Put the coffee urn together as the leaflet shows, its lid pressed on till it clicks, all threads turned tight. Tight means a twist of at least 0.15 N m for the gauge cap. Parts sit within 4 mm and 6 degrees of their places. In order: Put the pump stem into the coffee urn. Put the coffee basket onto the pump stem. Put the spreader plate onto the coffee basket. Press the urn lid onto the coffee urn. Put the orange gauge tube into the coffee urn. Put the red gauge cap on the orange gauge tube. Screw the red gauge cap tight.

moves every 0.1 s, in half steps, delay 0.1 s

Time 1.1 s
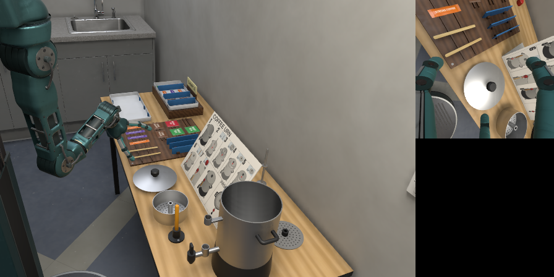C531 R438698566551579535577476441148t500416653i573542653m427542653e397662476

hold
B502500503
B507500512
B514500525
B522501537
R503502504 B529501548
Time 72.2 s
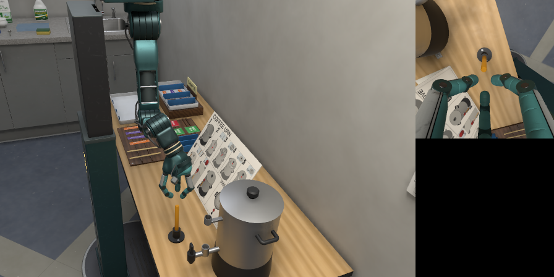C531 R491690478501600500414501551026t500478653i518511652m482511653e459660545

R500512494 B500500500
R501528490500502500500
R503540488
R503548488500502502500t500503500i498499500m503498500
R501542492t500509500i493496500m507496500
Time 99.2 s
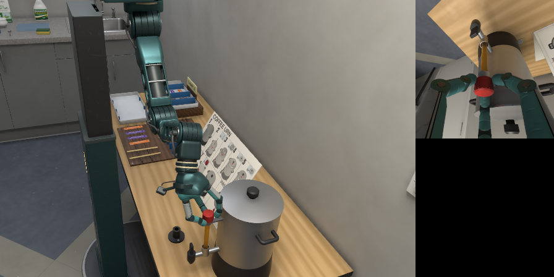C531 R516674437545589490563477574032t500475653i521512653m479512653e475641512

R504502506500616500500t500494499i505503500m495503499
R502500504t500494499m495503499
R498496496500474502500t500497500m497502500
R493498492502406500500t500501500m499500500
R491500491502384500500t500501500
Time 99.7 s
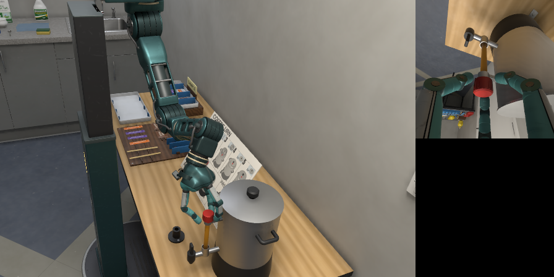C531 R516674438536589473587477543044t500469652i525515653m474515652e482641515

R493498490500382500500
R499498492498384498500
R503500492498384498500t500505500i495497499m504498500
R505500492500384498500
R502498494498436498500t500505500i495497500m504498500
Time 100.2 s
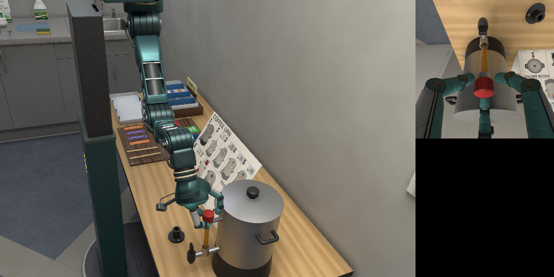C531 R516674437540589521502477597039t500473652i524514652m475514652e473635505

R498498502498528498500t500501500i499500500m501499500
R497500510500592500500t500505498i493496497m506496497
R499498512500614500500t500511495i485492492m514492493
R503498510498618500500t500515493i481489490m519489490
R503500508500618500500i484491492
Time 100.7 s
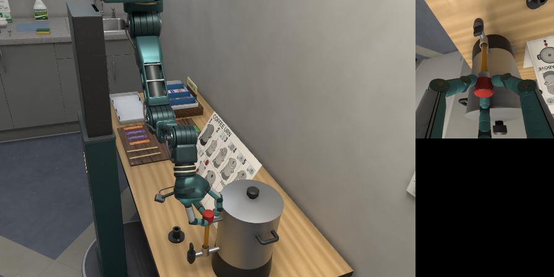C531 R516674437545589500546477586029t500477652i518510651m479512651e474639509

R504498506500616500500t500507497i492496496m509495496
R504498506500616500500t500499500i501500500m499500500
R502498504500564500500t500498500i501501500m498501500
R498498498502472500500t500498500i502501500m498501500
R494500494502406500500t500498500i502501500m498501500
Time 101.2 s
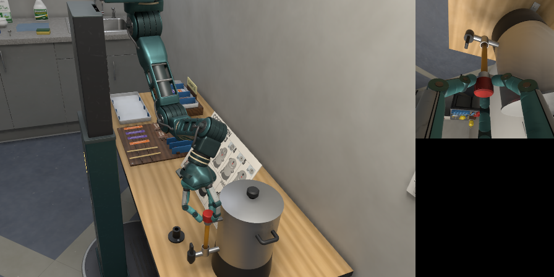C531 R516674438531589467594477527032t500475652i519511651m478513652e483640515

R491500493500386500500t500498500i503501500m498501500
R495498490500384500500m498501500
R499498492500384498500
R503500492500384498500t500503501i499499502m503499501
R506500494498384498500
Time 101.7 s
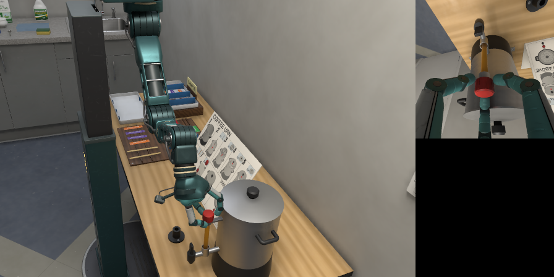C531 R515674437545589507533476591037t500472652i522513651m476514652e474638508

R504498494498410498500t500504501
R500498498498456498500t500502499i498499499m502499499
Rt500506497i491495495m508495496
R500500502t500501500i498499500m502499500
Rt500502500i497498499m503498499
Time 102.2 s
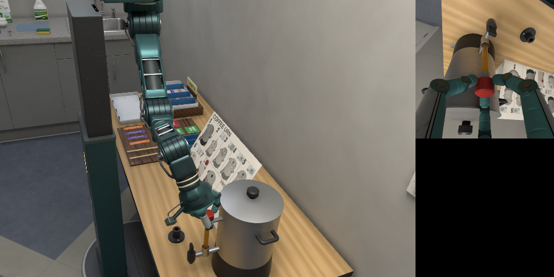C531 R516674437533589531473477594030t500477651i520512652m479512652e473627498

Rt500506498i491495497m508495497
R498500502500526500500t500512495i485491493m514492493
R498500506502572500500t500509496i488493494m512493494
R497500508502604500500t500507498i490494496m510494496
R499498510500614500500t500505498i492495497m508495497
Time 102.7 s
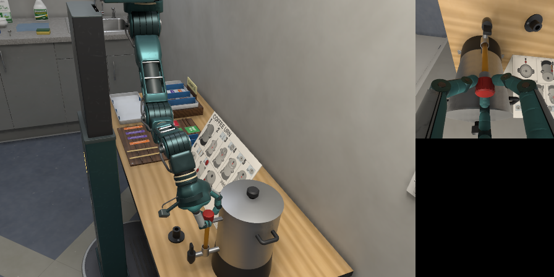C531 R516674437542589519506477597028t500478652i519511652m480512652e473633503

R501498510500616500500i493496497m507496497
R503500510500616500500t500505498i495497497m506496497
R505500508502616500500t500502499i497498499m503498499
R507500508502616500500t500500501i499500500m501500500
Rt500499500i501500500m499500500
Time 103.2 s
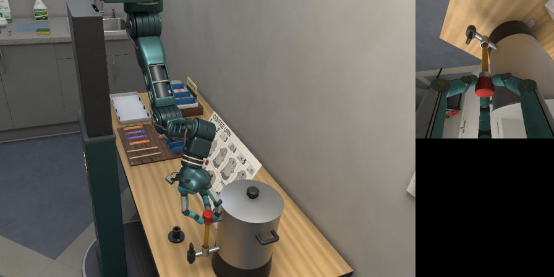C531 R516674437536589472588477541030t500477652i520511652m479512652e479642515

R500500500500474502500t500499500i501501500m499501500
R494500494502406500500t500498499i502501500m498501499
R493500492502384500500t500498499i503502500m497501499
R495498490500384498500t500496500i504503500m496502500
R499500490500384498500i504502500
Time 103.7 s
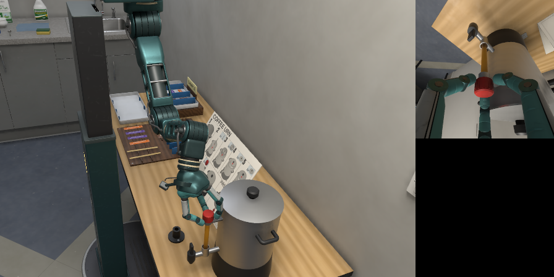C531 R515674437544589492561477576036t500473652i522513652m476514652e477641513

R503500492500384500500t500504500i497498500m503498500
R504498494498384500500t500505500i496498500m504498500
R502498496498436498500
R498498502498528498500t500502499i498499499m502499499
R497500510500592500500t500508497i489494495m510494496
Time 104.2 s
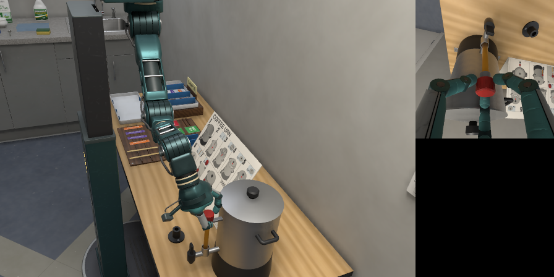C531 R516674436537589526489477597033t500476652i522513653m478513652e473630500

R499500512500614500500t500513494i482489491m518490491
R501500510498616500500t500515494i482490491m519489491
R503500508500616500500t500514494i485491493m517490492
R505500508502616500500t500507497i493496497m508495496
R507500508502618500500t500499500i501500500m499500500
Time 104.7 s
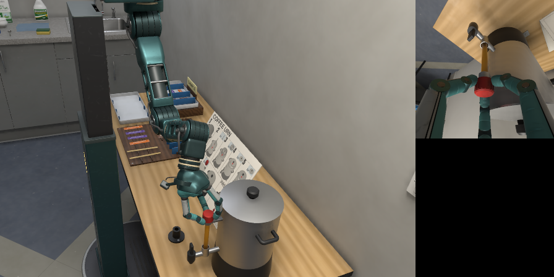C531 R516674437541589480578477559028t500478652i518510651m480512652e477642514

R502498504500566500500
R498500498500472500500t500498500i501501500m499501500
R494500494502406500500t500498500i502501500m498501500
R493498492500386500500t500498500i503502500
R495498490500384500500t500498500m498501500
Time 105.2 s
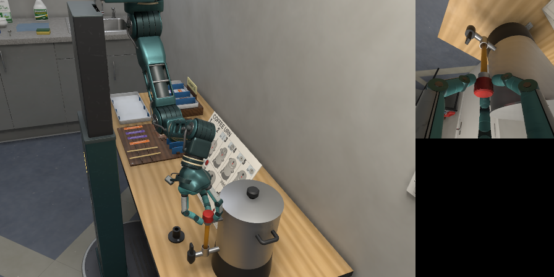C531 R516674437541589483576477561034t500474652i520512651m477513652e479641515

R499500490500384500500t500498500i503502500
R503500492500384498500t500501500i501500501m501499500
R504500494498384498500t500507498i493496498m509495497
R502498496498436498500t500501500i500500501m501499500
R498498502498526498500t500500501i499500500m501499500
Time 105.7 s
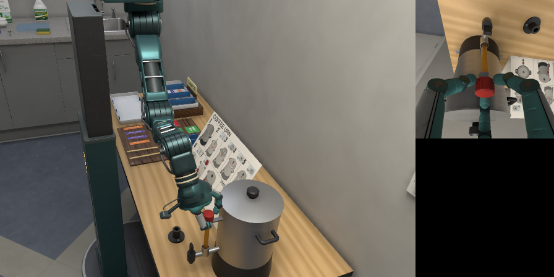C531 R516674437536589527486477596032t500476651i521512651m479512651e473631502

R497498508498592500500t500509497i487492494m513492494
R499500512500614500500t500520491i474485485m526485485
R501500510500618500500t500523488i473484482m529483481
R503500508500618500500t500520490i478487486m525485484
R503498508500616500500t500510496i489493495m513492494
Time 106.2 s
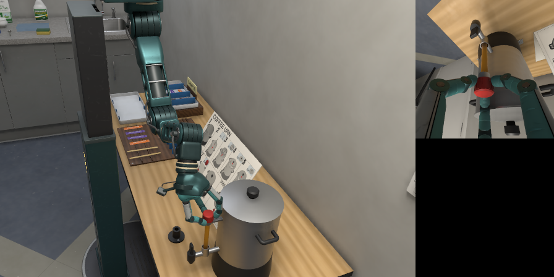C531 R516675437544589489564477574027t500478651i518510650m481511651e475641512

R505498508500616500500t500499500i500500501m499500500
R502498504500564500500t500498500i501501500
R496498498502472500500t500498500i502501500m499501500
R494500494502408500500t500498500m499501500
R493500492500386498500t500498500i502501500m498501499
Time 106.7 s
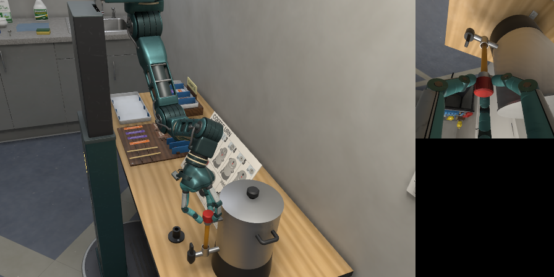C531 R516674437536589474587477543032t500474651i520511651m478513652e482641515

R495500492500382498500i502501500
R499498490500384498500
R503498492500384498500t500503501i499500502m499501501
R503498492498384498500t500503501m498501501
R502498494498436498500t500503501
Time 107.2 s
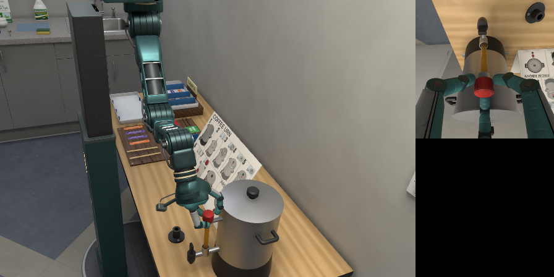C531 R516675437540589521503476597036t500474652i521512652m476514652e473635505

R498498500498528498500t500503499i496498499m505497499
R497500510498592500500t500510496i486492493m516491494
R501500514498614500500t500517492i478487487m524486488
R503498510500618500500
R505498508500616500500t500514494i484491492m518490491
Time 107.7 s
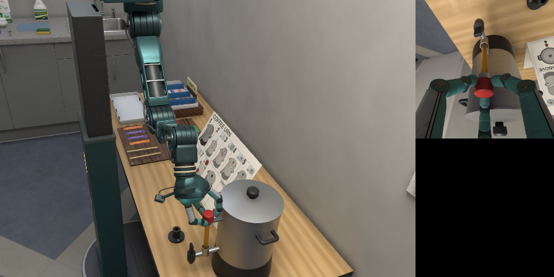C531 R516675437545589499546477586028t500478651i517510651m479512651e474639510

R505498508500616500500t500507497i492495496m509495496
R506498506500618500500t500499500i500500501m499500500
R504498504500566500500i501500500
R498498498500472500500t500498500i501501500m499501500
R494500494502408500500t500499500i502501500m498501500
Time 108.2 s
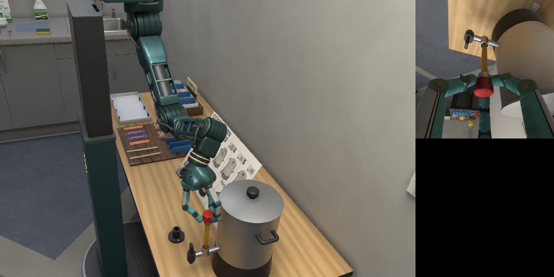C531 R516675438531589467593477527032t500475652i519511651m478513652e483640515

R493500492500386500500t500498500i502501500m498501500
R495500490500384500500t500498500i503501500m498501500
R499500492500384500500t500498500i503502500
R503498492500384498500t500504500i499500501m503498500
R504498494500384498500t500504500
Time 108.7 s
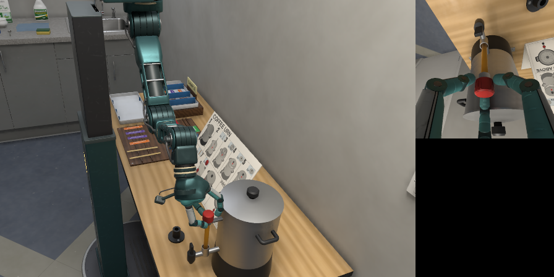C531 R516675437544589511523476594038t500472652i522513651m475514652e474638509

R500498496498436498500
R498500502498528500500t500503499i495497498m504498498
R497500510500592500500t500510495i485491492m514492493
R499500512498614500500t500517492i477487487m523487487
R503500510500618500500t500515493i480489489m521488489
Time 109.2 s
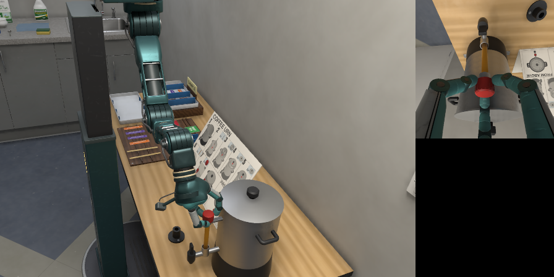C531 R516675437545589510526477594029t500478651i519511651m479512651e473636506

R503498510500618500500
R505498508500616500500t500508497i491495496m510494496
R507498508502616500500t500501500i500500501m499500500
R502498504500564500500t500499500i501500500
R498498498500474502500t500498500i501501500m499501500
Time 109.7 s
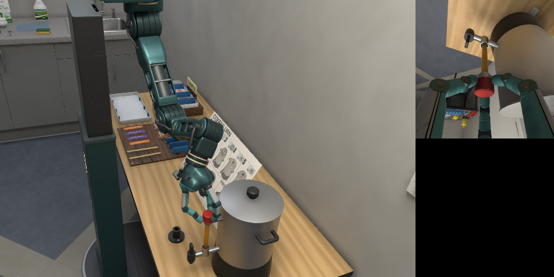C531 R516675437531589466594477524031t500476652i520511652m478513652e482641515

R496500494502408502500t500498499i501501499m499501499
R493500492502386500500i502501500m498501500
R495500492500384498500t500499500i502501500
R499500492500384498500
R502500494500384500500t500501502i499499501m503498501
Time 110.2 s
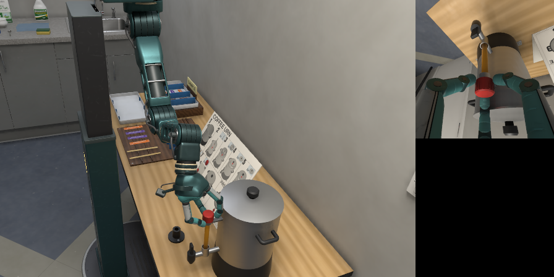C531 R515675437545589501543477587036t500474651i522513651m476514652e475640511

R504498494498384500500t500502501
R504498494498410498500t500500501i501500501m501500501
R502498498498456498500t500506498i492495497m508495497
R498500500t500511496i485491493m514492493
Rt500512495i483490492m516491492
